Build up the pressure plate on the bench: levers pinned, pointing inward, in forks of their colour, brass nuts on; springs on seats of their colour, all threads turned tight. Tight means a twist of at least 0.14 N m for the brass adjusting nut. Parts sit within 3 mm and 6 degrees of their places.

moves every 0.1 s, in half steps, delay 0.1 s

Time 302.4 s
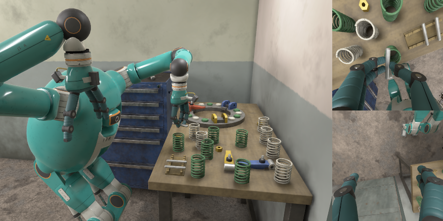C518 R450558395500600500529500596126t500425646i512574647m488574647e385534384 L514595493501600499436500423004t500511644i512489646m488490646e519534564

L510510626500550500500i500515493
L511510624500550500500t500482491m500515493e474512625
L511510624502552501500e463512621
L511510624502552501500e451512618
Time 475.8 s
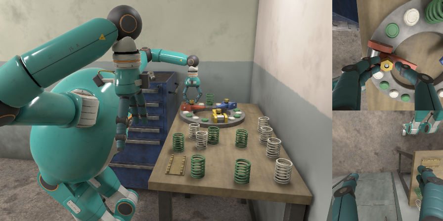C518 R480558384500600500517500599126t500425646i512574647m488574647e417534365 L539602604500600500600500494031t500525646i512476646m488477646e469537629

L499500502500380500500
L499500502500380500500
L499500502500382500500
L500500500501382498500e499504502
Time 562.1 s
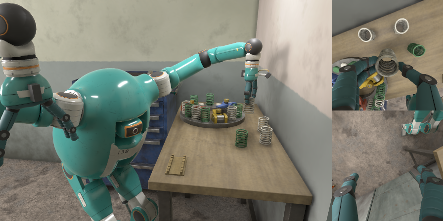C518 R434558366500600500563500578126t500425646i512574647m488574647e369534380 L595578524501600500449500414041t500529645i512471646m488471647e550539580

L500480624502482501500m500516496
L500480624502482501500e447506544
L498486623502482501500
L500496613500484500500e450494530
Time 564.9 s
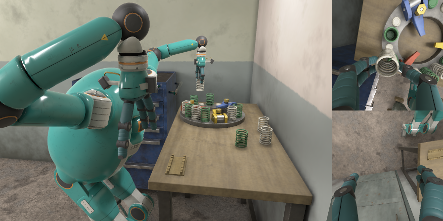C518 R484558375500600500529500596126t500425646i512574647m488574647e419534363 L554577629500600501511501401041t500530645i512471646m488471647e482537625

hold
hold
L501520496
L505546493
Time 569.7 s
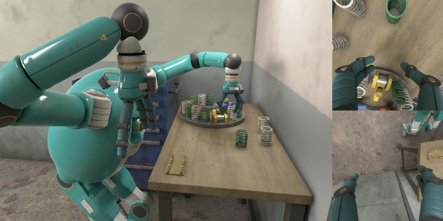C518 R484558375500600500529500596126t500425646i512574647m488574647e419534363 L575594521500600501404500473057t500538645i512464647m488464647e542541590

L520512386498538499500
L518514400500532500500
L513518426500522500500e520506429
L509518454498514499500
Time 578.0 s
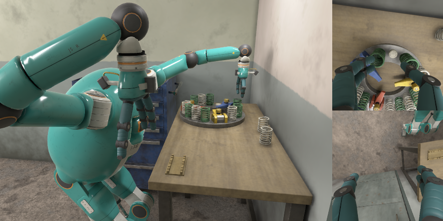C518 R484558375500600500529500596126t500425646i512574647m488574647e419534363 L607587585500600500498500400057t500538645i512464646m488464647e534542600

L519504428498404499500
L518508430500404500500
L515510431501404498500
L515512433501404498500
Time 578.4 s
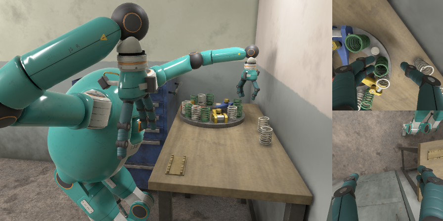C518 R484558375500600500529500596126t500425646i512574647m488574647e419534363 L611588569500600500564500423057t500538645i512464646m488464647e540542593

L516512434498406499500e523498462
L516514434498406499500e522494459
L515514431500404500500e523500455
L516514429501404498500
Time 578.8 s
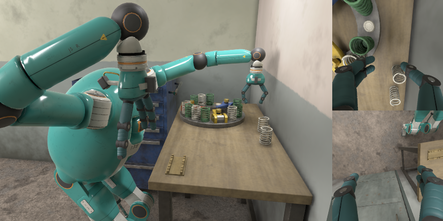C518 R484558375500600500529500596126t500425646i512574647m488574647e419534363 L614591554500600499599500483057t500538645i512464646m488464647e545542585

L517516427501406498500
L517520427500406500500
L517522427500410500500
L516524442500430500500
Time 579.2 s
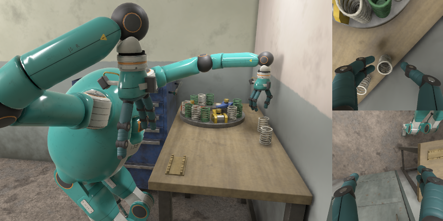C518 R484558375500600500529500596126t500425646i512574647m488574647e419534363 L618595538500600500586500551057t500538645i512464646m488464647e550544573

L510522461498452499500
L504512482498476499500
L500502496500492500500
L500500500
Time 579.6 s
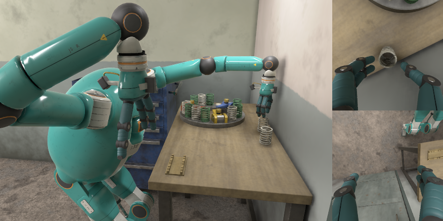C518 R484558375500600500529500596126t500425646i512574647m488574647e419534363 L620598531500600499567500574057t500538645i512464646m488464647e553546565

hold
L500502500
L500512500t500493499i500505500m500505499
L502526501501500498500t500498500i500502500m500502500
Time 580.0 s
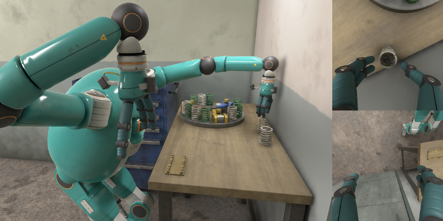C518 R484558375500600500529500596126t500425646i512574647m488574647e419534363 L620599531500600500567500574057t500537645i512464646m488464647e553546565

L502534501t500490498i500507499m500508499
L501536503t500501500i500499500m500500501
L501528503500502500500i500499500
L500520500t500504501
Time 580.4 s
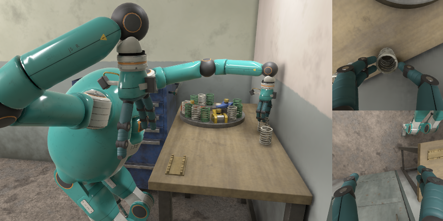C518 R484558375500600500529500596126t500425646i512574647m488574647e419534363 L620606531501600500567499574047t500532645i512468646m488468646e553549566

L500510500m500499500
L500504500
L500500500
hold
Lt500496500i500504501m500505500
Lt500495500
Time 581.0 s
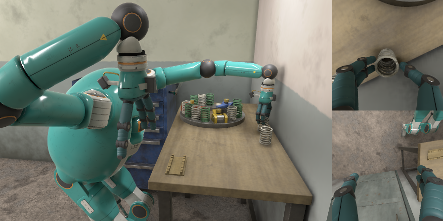C518 R484558375500600500529500596126t500425646i512574647m488574647e419534363 L620608531501600500568499574052t500535645i512466646m488466647e554550566

Lt500495500i500505500m500505500
Li500502499m500502499
Lt500485496i500511497m500512497
Lt500473490i500520494m500521493
L500496500t500469487i500524493m500525492
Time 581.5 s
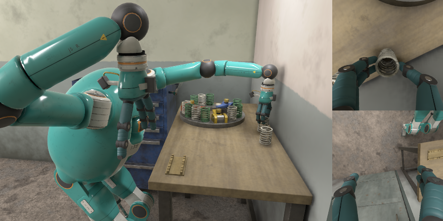C518 R484558375500600500529500596126t500425646i512574647m488574647e419534363 L620608531501600500568499574042t500530645i512471646m488470646e554550566

L499476504500508500500t500470488
L496450509500518500500t500473490i500522494m500523493
L491422529500534500500t500475491i500521494m500523494
L485404552500546500500m500522494
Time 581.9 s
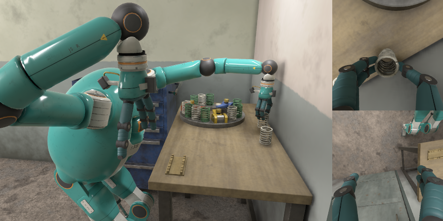C518 R484558375500600500529500596126t500425646i512574647m488574647e419534363 L619601533501600500574499567041t500529645i512471646m488471646e553548567

L476404574500556500500t500476492i500520495m500521494
L469418593499560502500t500477492i500519495
L467432605499562502500
L467442611501564503500t500478493m500520495e456474567
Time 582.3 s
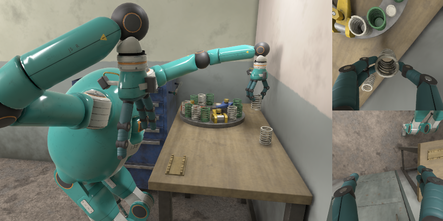C518 R484558375500600500529500596126t500425646i512574647m488574647e419534363 L614582551501600499595500530041t500529645i512471646m488471646e548540578

L463452614502562501500i500518495
L464466613500558500500
L472510592499546502500m500519495
L480556565501532503500t500479493
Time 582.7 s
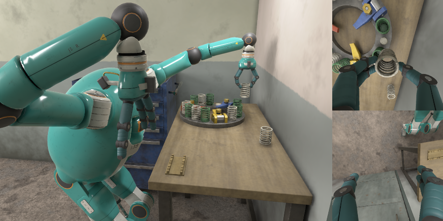C518 R484558375500600500529500596126t500425646i512574647m488574647e419534363 L606573575501600499599499487041t500529645i512471646m488471647e538536593

L490588533502518501500
L496596511i500517496
L500578500
L500550500
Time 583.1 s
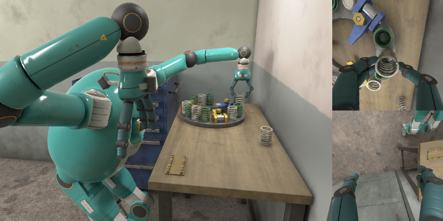C518 R484558375500600500529500596126t500425646i512574647m488574647e419534363 L604592581500600500597500476041t500529645i512471646m488471646e533541601

L500524500
hold
Lt500480494m500518495
Li500516496
L499498497
L498504499501502503500
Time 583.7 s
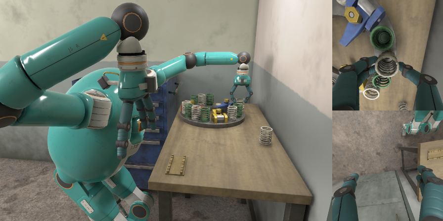C518 R484558375500600500529500596126t500425646i512574647m488574647e419534363 L604597581500600500597500476041t500529645i512471646m488471646e533543602

L496508500503502503500
L497514501
L498518499
L500516500
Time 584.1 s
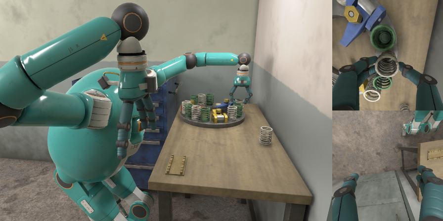C518 R484558375500600500529500596126t500425646i512574647m488574647e419534363 L604599581499600501597502475041t500529645i512471646m488471646e533544602

L500510500
hold
hold
hold
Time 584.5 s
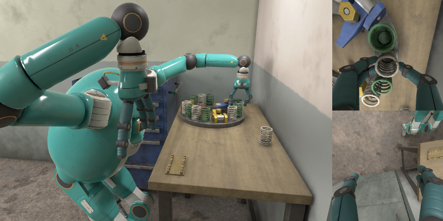C518 R484558375500600500529500596126t500425646i512574647m488574647e419534363 L604601581499600501597502475041t500529645i512471646m488471646e533544602

L500502500t500490497i500508498m500509498
Lt500501500i500501500m500501500
Lt500502500i500499500m500499500
L500500500t500502500i500497500m500497500
L500496500t500503500i500496500m500496500
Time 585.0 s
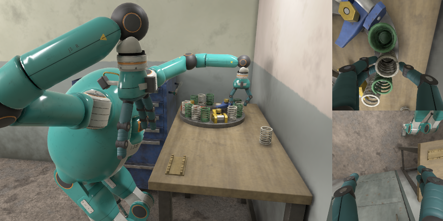C518 R484558375500600500529500596126t500425646i512574647m488574647e419534363 L604601581499600501597501475044t500532645i512470647m488470647e533544602

L500492500t500505500i500494500m500494500
L500478500t500505500
L501462496m500497500
L503440480500494500500
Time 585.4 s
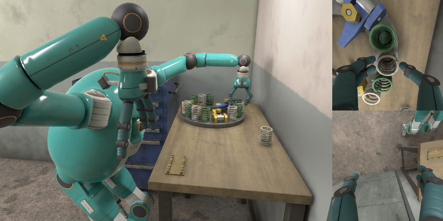C518 R484558375500600500529500596126t500425646i512574647m488574647e419534363 L604599581499600501597501475054t500536645i512465647m488465647e533544602

L503430458500488500500e514474475
L505450423500480500500
L508480394500474500500
L510504382500472500500
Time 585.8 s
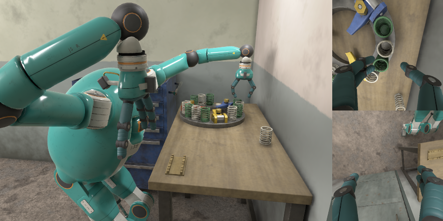C518 R484558375500600500529500596126t500425646i512574647m488574647e419534363 L605587572499600501599501484056t500537645i512464647m488464647e536540597

L508512381501470498500
L508516381499468497500
L508516381498468499500
L508518381498466499500e534500425
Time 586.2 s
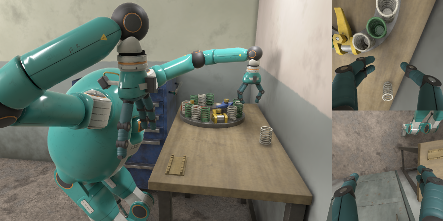C518 R484558375500600500529500596126t500425646i512574647m488574647e419534363 L607588546500600501600500506056t500537645i512464647m488464647e544540585

L508518381498466499500
L508518383498468499500
L509520386499472497500
L509520397501476498500
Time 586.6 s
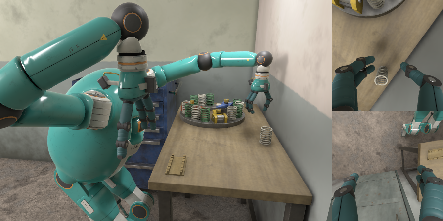C518 R484558375500600500529500596126t500425646i512574647m488574647e419534363 L608592520499600500595501530056t500537645i512464647m488464647e551541568

L506522410500478500500
L505522436500484500500
L503520463500492500500
L502510484499496497500
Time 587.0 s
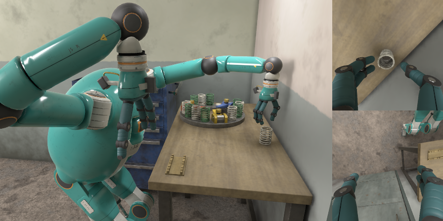C518 R484558375500600500529500596126t500425646i512574647m488574647e419534363 L610597501499600500589500545056t500537645i512464647m488464647e555544550

hold
hold
L500500500
L500502500
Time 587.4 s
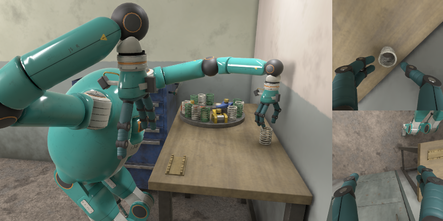C518 R484558375500600500529500596126t500425646i512574647m488574647e419534363 L610598499501600500588500547056t500537645i512464647m488464647e555545549

L502514501t500493499i500505499m500505499
L502526501t500498501i500502500m500502500
L500534500t500490499i500508499m500508499
L500536500t500501501i500500501m500500501
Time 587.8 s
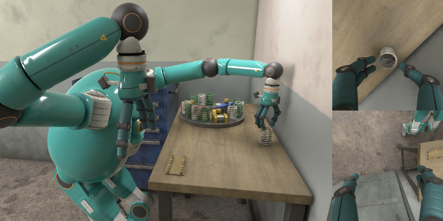C518 R484558375500600500529500596126t500425646i512574647m488574647e419534363 L610602499501600500588500547050t500534645i512466646m488466646e555546549

L499530502m500499500
L500520500499502502500t500504501
L500510500
L500504500500500500500t500501500
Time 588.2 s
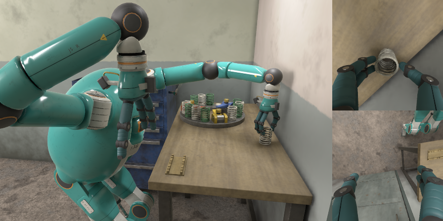C518 R484558375500600500529500596126t500425646i512574647m488574647e419534363 L610607499500600500589500546051t500534646i512467647m488466646e556549550

L500500500
hold
Lt500495500i500505500m500504500
Li500506500m500505500
Lt500495500
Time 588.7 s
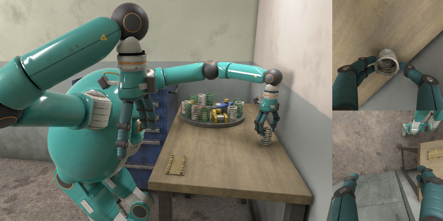C518 R484558375500600500529500596126t500425646i512574647m488574647e419534363 L610608499500600500589500546048t500533646i512468647m488467646e556549550

Lt500499499i500501499m500500501
Lt500488497i500509498m500508499
Lt500476492i500518495m500517496
L500496500t500470489i500524493m500523493
L499476502500498500500t500473490i500522493m500521493
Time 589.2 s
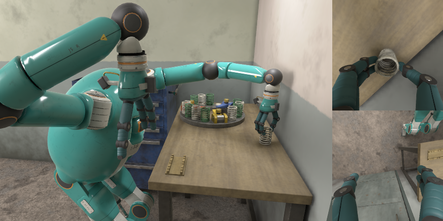C518 R484558375500600500529500596126t500425646i512574647m488574647e419534363 L610608499500600500589500546041t500529645i512471647m488470647e556549550

L500450506500494500500t500475491m500520494
L496420522500488500500t500478493i500519495m500518495
L492402544500484500500t500480494i500518496m500516496
L485406573500482500500t500481494i500517496m500515496
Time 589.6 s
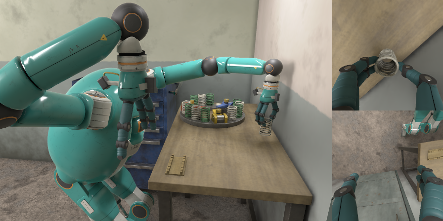C518 R484558375500600500529500596126t500425646i512574647m488574647e419534363 L610595502500600500586500552041t500529645i512471647m488471646e555545551

L480426597500482500500i500516496e477458585
L477452613500480500500t500482495m500514497e472470598
L476472621501480503500t500483495i500515496e465482600
L474486625501478503500m500513497
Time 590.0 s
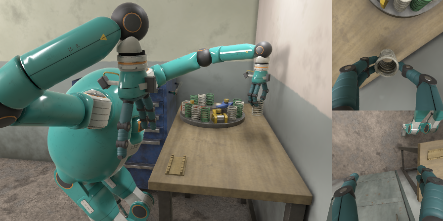C518 R484558375500600500529500596126t500425646i512574647m488574647e419534363 L605581524500600500577500563041t500529645i512471647m488471647e550536568

L474488625500478500500
L474492625500478500500
L474492625500478500500t500484496
L474490625500478500500
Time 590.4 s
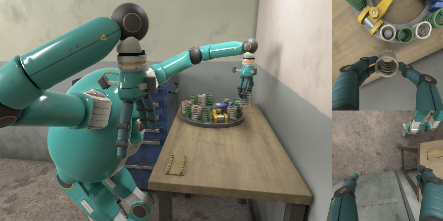C518 R484558375500600500529500596126t500425646i512574647m488574647e419534363 L600579551500600499566500575041t500529645i512471647m488470647e540535590

L474490625501478503500i500514497
L474492625501478503500m500512497
L474492625500478500500
L474492627500478500500
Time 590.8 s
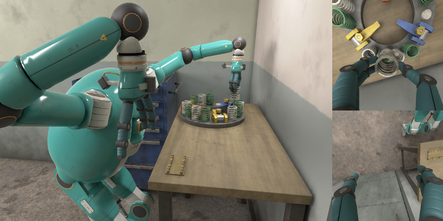C518 R484558375500600500529500596126t500425646i512574647m488574647e419534363 L594578578500600499552501585041t500530645i512471647m488471647e528537604

L474492627502480501500
L476494626502480501500
L475500623500482500500t500485496i500513497m500511497
L476518621500482500500
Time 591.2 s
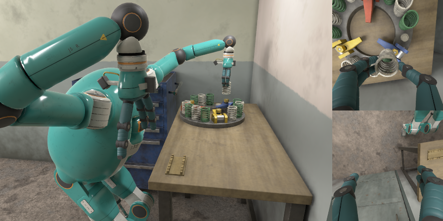C518 R484558375500600500529500596126t500425646i512574647m488574647e419534363 L589576603500600499540501592041t500529645i512471647m488471647e518538613

L477536611502484501500
L484564571502488501500
L493584529
L499574508
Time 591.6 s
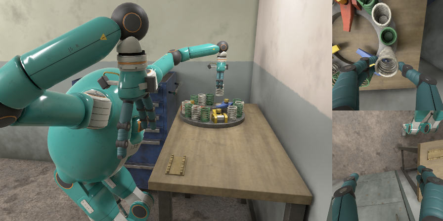C518 R484558375500600500529500596126t500425646i512574647m488574647e419534363 L584585625500600499529501596042t500530645i512471647m488471646e512540617

L499550502
L498524499500498500500
hold
L501498498
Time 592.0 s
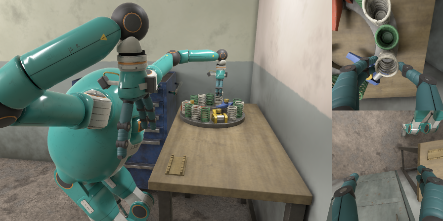C518 R484558375500600500529500596126t500425646i512574647m488574647e419534363 L584597626499600499528501596042t500530645i512471647m488471646e510541618

hold
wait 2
L500512500502500501500
L498522499506502502500
L498522499
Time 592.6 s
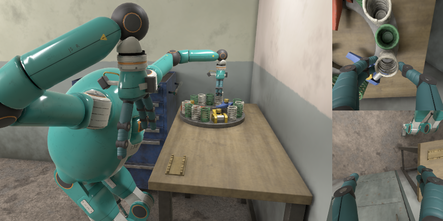C518 R484558375500600500529500596126t500425646i512574647m488574647e419534363 L584597626500600499528501596042t500530645i512471647m488471646e510541618

L501516498
hold
L500502500
hold
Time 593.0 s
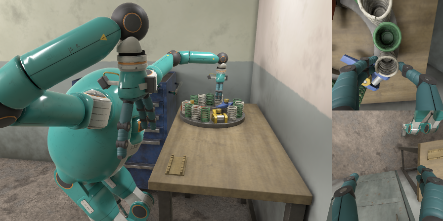C518 R484558375500600500529500596126t500425646i512574647m488574647e419534363 L584602625499600502529499596042t500530645i512471647m488471646e511542618

hold
L500502500t500492498i500507498m500506499
Lt500501500i500501500m500501500
Lt500501500i500498500m500498500
L500500500t500502500i500497500m500497500
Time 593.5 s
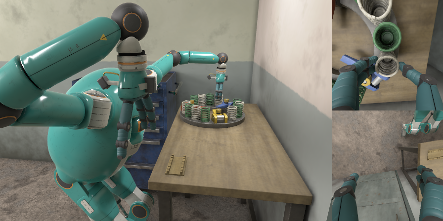C518 R484558375500600500529500596126t500425646i512574647m488574647e419534363 L584602626499600502529499596044t500532646i512471647m488470646e511542618

L500496500t500503500i500496500m500496500
L500490500t500506500i500493500m500494500
L498476499i500495500m500496500
L497458501t500503500m500497500
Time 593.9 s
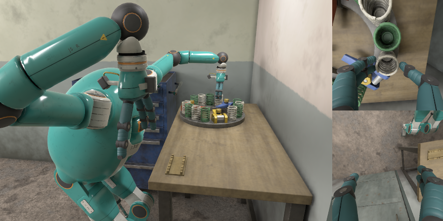C518 R484558375500600500529500596126t500425646i512574647m488574647e419534363 L584600626498600502529499596053t500536646i512466647m488466646e511542618

L495432502
L488410504
L466408511
L445420516
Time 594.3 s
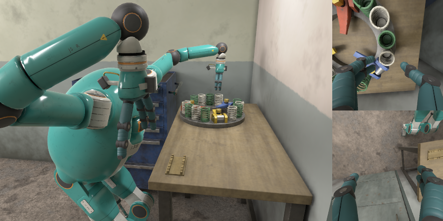C518 R484558375500600500529500596126t500425646i512574647m488574647e419534363 L582584626499600502529499596056t500537646i512464647m488464646e510540618

L435440520
L435460520
L449478517
L464488510e472508511
